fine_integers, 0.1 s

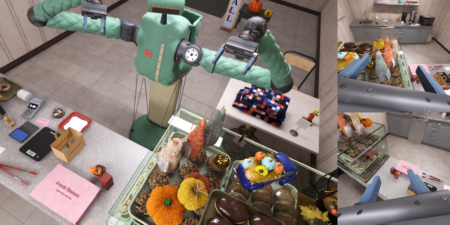R 504 -150 741, 71 46 -54, 62 -77 16, 63. L 523 499 840, 93 -13 -36, -19 -97 -16, 110. Camera 1230 536 1313, -62 -21 -76, -45 89 12
50354,-14951,74074,-24169,-9646,-14035,6281,52341,49935,83959,-25397,3900,-17715,11000

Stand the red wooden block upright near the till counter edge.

53228,-12539,70053,-24734,-8750,-14046,6281,52279,49954,83958,-25370,3914,-17734,11000
